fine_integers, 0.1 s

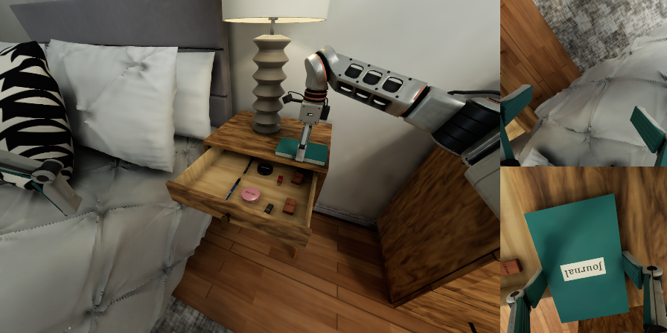R 775 -411 116, 0 0 -100, 71 -71 0, 109. L 582 208 269, 0 0 -100, 0 100 0, 144. Camera 364 -33 452, 72 -30 -62, -38 -92 0
77542,-41095,11565,29031,12005,23,10931,58246,20758,26868,23,-31405,-12,14400

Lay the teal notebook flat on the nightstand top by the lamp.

77587,-41001,11565,29033,12001,23,13051,58239,20766,26913,25,-31412,-12,14400
